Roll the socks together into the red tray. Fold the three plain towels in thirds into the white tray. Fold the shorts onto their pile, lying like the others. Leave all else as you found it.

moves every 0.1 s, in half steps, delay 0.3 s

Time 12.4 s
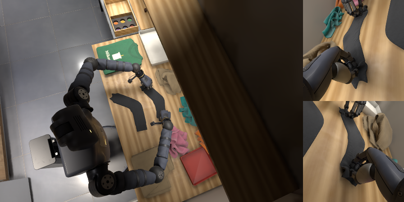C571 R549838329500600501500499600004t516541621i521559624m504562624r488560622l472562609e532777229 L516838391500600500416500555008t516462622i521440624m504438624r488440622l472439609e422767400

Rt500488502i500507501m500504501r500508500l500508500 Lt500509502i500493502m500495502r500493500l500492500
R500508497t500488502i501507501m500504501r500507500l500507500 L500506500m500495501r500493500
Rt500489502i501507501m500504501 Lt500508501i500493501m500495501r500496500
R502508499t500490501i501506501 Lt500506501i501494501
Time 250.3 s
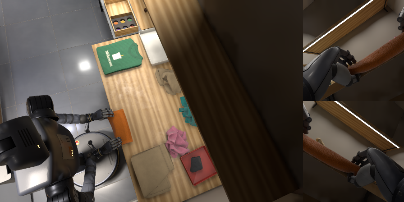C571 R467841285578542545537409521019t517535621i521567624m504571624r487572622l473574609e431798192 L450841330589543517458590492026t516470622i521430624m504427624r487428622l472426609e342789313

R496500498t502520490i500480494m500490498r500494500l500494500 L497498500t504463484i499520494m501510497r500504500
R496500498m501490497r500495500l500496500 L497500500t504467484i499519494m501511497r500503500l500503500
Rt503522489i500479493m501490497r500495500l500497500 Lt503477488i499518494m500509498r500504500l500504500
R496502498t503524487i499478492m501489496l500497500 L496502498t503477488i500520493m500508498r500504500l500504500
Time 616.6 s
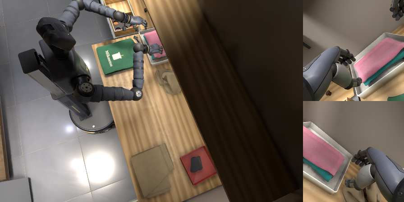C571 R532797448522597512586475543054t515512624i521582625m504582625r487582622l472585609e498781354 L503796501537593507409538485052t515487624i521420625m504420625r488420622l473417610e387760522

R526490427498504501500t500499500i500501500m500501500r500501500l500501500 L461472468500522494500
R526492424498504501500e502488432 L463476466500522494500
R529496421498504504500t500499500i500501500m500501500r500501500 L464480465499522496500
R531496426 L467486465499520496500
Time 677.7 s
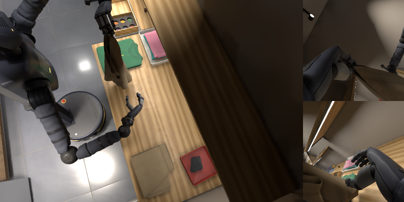C571 R494756342470513594595500530049t515515624i521579625m504579625r487579621l472581610e413755255 L466673389536561429528565571000t509447618i521445626m502439627r488451622l472449609e387673467

hold
hold
hold
hold
hold
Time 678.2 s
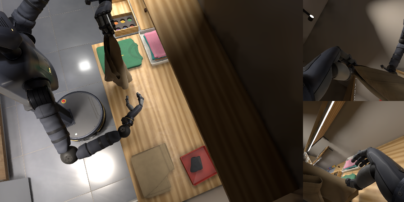C571 R494756342470513594595500530049t515515624i521579625m504579625r487579621l472581610e413755255 L466673389535561429529565570000t509447618i521445626m502439627r488451622l472449609e387673467

hold
hold
hold
hold
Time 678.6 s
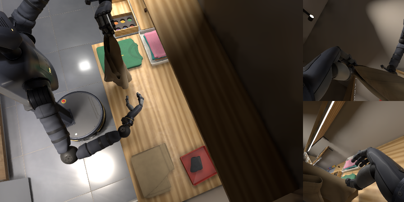C571 R494756342470513594595500530049t515515624i521579625m504579625r487579621l472581610e413755255 L466673388535561429529565570000t509447618i521445626m502439627r488451622l472449609e387673467

hold
hold
hold
hold
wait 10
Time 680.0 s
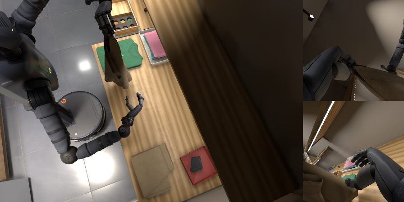C571 R494756342470513594595500530049t515515624i521579625m504579625r487579621l472581610e413755255 L466673389535561429529565570000t509447618i521445626m502439627r488451622l472449609e387673467

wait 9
R497496503499496498500m500501500l500501500
R495492507499492498500t500499500r500501500
R494486511502488499500
R490484516503484497500t500498500i500501500m501501500r500502500l500501500
R487482519502480496500
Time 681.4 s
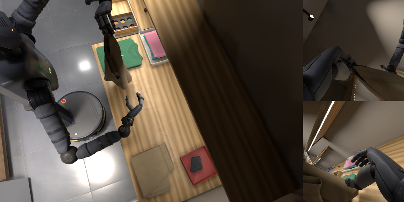C571 R494756342469514594595499532049t515515624i521579625m504579625r487579621l472582610e414755255 L466673388535561429529565570000t509447618i521445626m502439627r488451622l472449609e387673467

R487478519502478493500i500502500m500502500l500502500
R489478521503476495500
R487478522502476496500t500499500r500501500
R489480521502478496500
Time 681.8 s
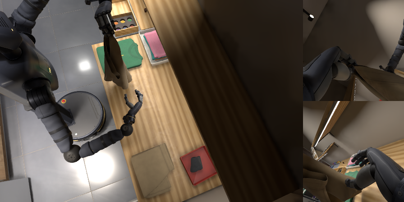C571 R491753345459513590591497542052t515513624i521580625m504580625r487581621l472583610e418755257 L466673388535561429529565570000t509447618i521445626m502439627r488451622l472449609e387673467

R489482518502482496500
R491486514502486496500
R495490510502490499500
hold
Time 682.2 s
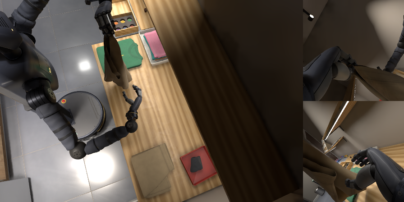C571 R488748349444514582582493557054t515512624i522581625m504582625r487582621l472585610e425756262 L466673389535561429529565570000t509447618i521445626m502439627r488451622l472449609e387673467

R498498501
hold
hold
hold
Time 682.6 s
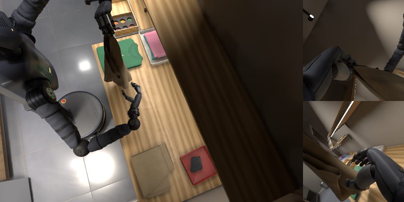C571 R487746351438514577577492563054t515512624i522581625m504582625r487582621l472585610e428756264 L466673389535561429529565570000t509447618i521445626m502439627r488451622l472449609e387673467

hold
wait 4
R495498504500498497500
R494494511500494497500
R490492519502490499500
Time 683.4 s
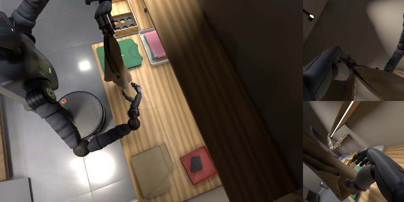C571 R487746351438514577577492563054t515512624i522581625m504582625r487582621l472585610e428756264 L466673389535561429529565570000t509447618i521445626m502439627r488451622l472449609e387673467

R487490522503490497500m500499500l500499500
R483490526503488497500
R481490530503486497500t501501500i499499500r500499500l500499500
R480492528503484497500e520504520
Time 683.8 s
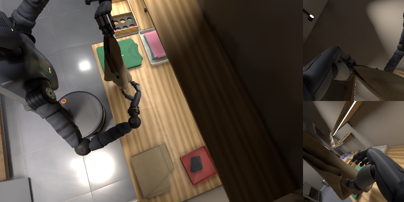C571 R485745354434514574574490567054t515512624i522581625m504582625r487582621l472585610e429756266 L466673388535561429529565570000t509447618i521445626m502439627r488451622l472449609e387673467

R480492528505484496500r500498500l500499500e517504520
R481494527505484496500t500506500i500497501m500498500
R478494527503486497500t500501500i500500501m500499500l500499500
R478496527503488497500t500508500i500496500m500498500
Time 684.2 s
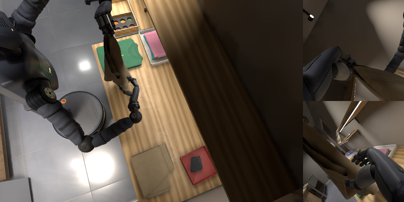C571 R481743359427514567566487574053t515513624i521581625m504581625r487581621l473583610e433758270 L466673389535561429529565570000t509447618i521445626m502439627r488451622l472449609e387673467

R477498525503490497500t499500500i500499500m500499500r500498500l500498500
R476500524t500499500m500499500
R474502522t500498500i501500500m500498500
R474504522i500499500
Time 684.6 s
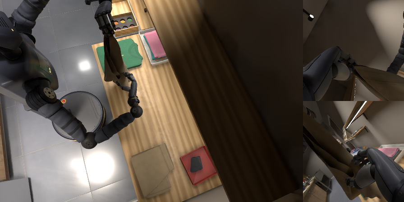C571 R477742364421514560558483580048t515516624i521579626m504580625r487580621l473582610e436760275 L466673389535561429529565570000t509447618i521445626m502439627r488451622l472449609e387673467

R473504521m500499500r500497500l500498500
R473506521t500501500i500499500m500499500r500499500l500499500
R476506518r500497500l500498500
R481504511r501500500l500499500
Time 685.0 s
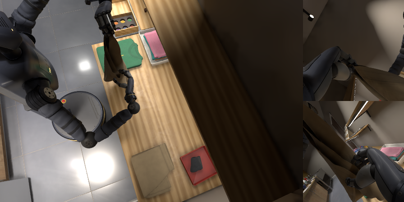C571 R471743370420513559556482581046t515516624i521577626m504577625r487578621l473580610e435762276 L466673388535561429529565570000t509447618i521445626m502439627r488451622l472449609e387673467

R488502508
R493502504r500501500
hold
hold
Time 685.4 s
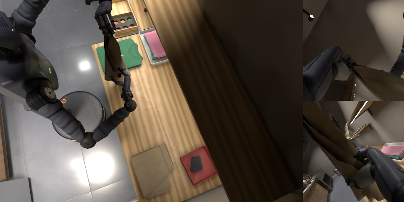C571 R466744373420514559557482581044t515517624i521577626m504577625r488576621l473579610e433763275 L466673389535561429529565570000t509447618i521445626m502439627r488451622l472449609e387673467

hold
hold
hold
hold
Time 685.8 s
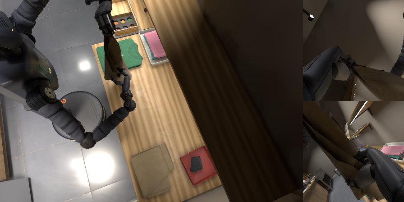C571 R466744373420513559557482581044t515517624i521577626m504577625r487577621l473579610e433764275 L466673389535561429529565570000t509447618i521445626m502439627r488451622l472449609e387673467

hold
hold
hold
hold
